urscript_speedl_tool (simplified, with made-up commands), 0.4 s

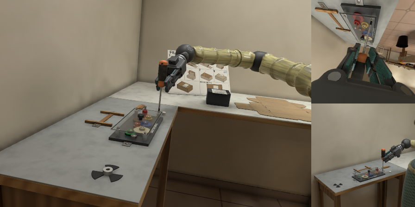R 43 146 885, -40 50 -76, 89 1 -46, 26. Base. Camera 293, 2 25 97, 100 -9 0

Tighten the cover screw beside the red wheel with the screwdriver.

speedl(in_tool([0.001, 0.009, 0.003, 0.58, 0.01, 0.35]), a=5)
rq_move(255)
set_base([0.000, 0.000, 0.000])
